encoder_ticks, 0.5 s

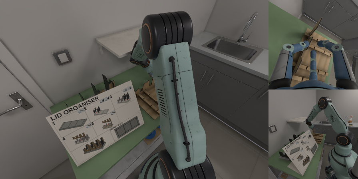R joints 27 29 100 -62 43 -158, 447 -405 181, -1 -71 -71, -100 2 0, 28, tips 0 -22 146, 19 11 146, -19 11 147. Torso joints 311. Base. Camera 31 157 685, 53 -46 -72, -65 -76 0
2352,2378,3189,1338,2541,247,28,0,-22,146,19,11,146,-19,11,147,311,0,0,2048

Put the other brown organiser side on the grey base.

2354,2406,3197,1303,2518,295,28,0,-22,146,20,11,146,-19,11,147,311,0,0,2048
